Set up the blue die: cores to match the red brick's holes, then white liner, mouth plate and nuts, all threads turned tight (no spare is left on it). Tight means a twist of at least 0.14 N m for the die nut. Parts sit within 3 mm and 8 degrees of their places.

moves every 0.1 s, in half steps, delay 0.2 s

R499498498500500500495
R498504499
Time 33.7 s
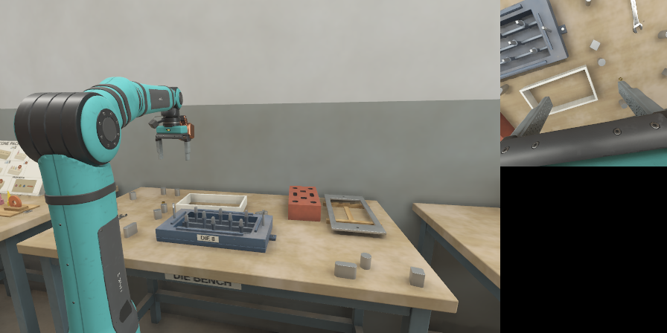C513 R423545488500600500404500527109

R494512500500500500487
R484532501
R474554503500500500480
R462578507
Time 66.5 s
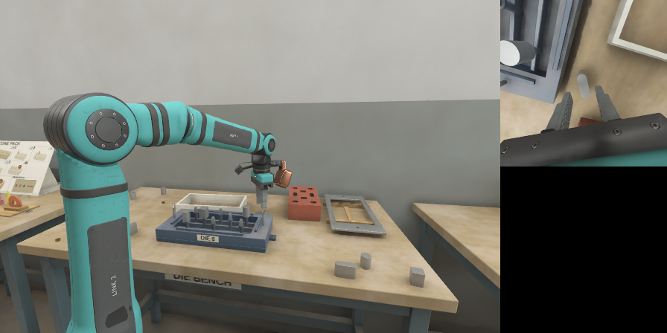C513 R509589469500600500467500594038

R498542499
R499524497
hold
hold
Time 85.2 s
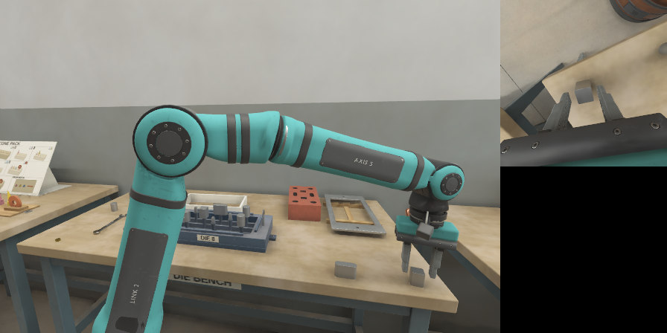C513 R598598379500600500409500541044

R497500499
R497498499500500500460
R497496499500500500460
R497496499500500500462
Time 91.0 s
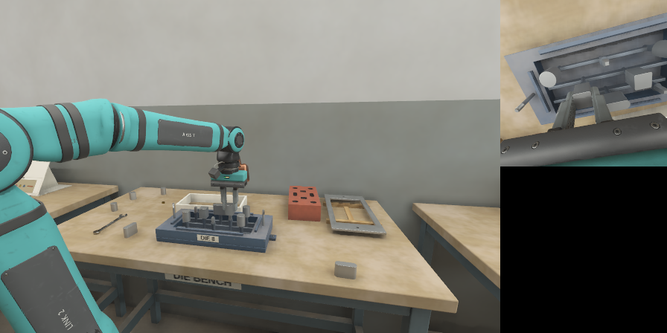C513 R481581441500600500402500521026

R500512498
hold
hold
R498502498500500500510
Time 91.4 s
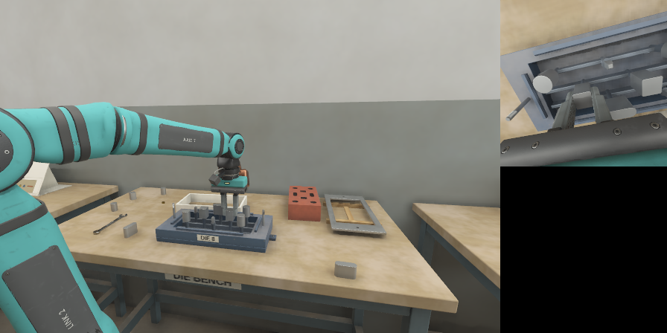C513 R481585441500600500402500521026

hold
hold
hold
R500490498
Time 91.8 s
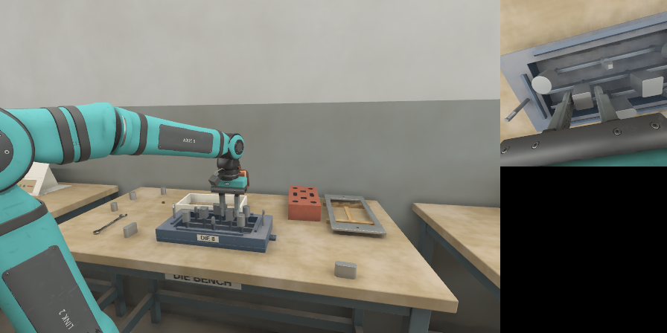C513 R481585441500600500402500521036

R500478498
R496462499
R487448499
R465452499
R433468500500502500500
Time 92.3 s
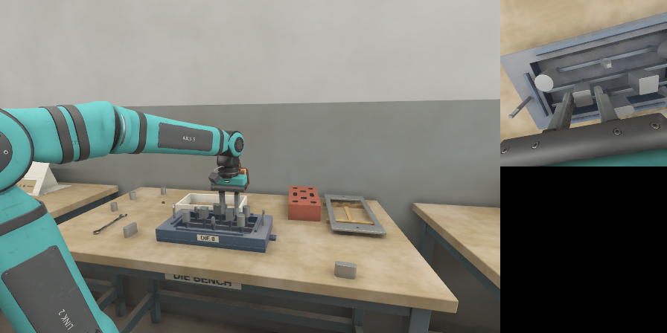C513 R480580441500600500402500521036

R398486502500504500500
R371496502500506500500
R357500502500508500500
R351500503500508500500
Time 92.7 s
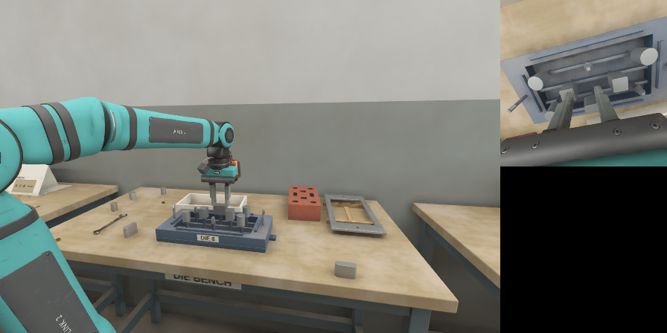C513 R468576441500600500403501523036

R350500503500508502500
R354498502501506502500
R355500501501506504500
R355500503501506502500
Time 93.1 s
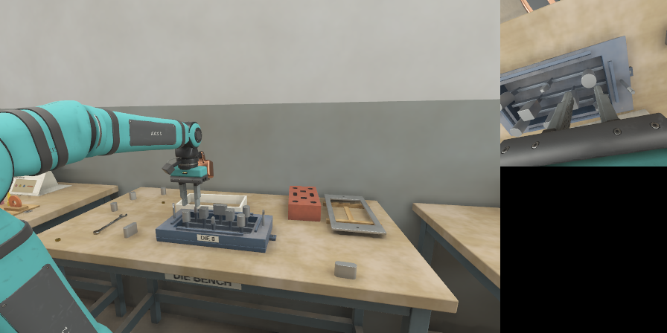C513 R439576442501600500404501528036

R354502502501508502500
R352506502501508502500
R358518502501508504503
R374536502
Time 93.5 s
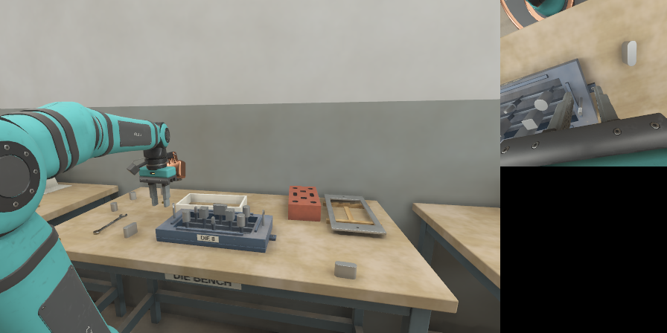C513 R414577443502600500405502532036

R405550501499504503500
R443550501499502503500
R472538499
hold
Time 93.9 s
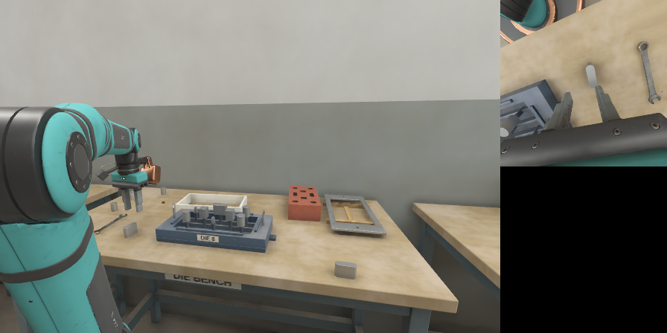C513 R395584443501600500406501534039

R497508499
hold
hold
hold
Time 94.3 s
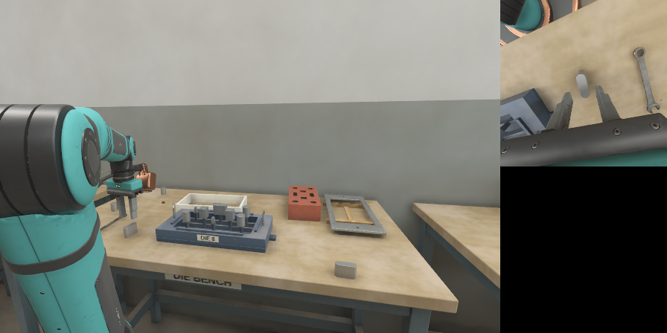C513 R394587443500600500406500534039

R501510497
R501524497
R501542497500498500500
R501554497
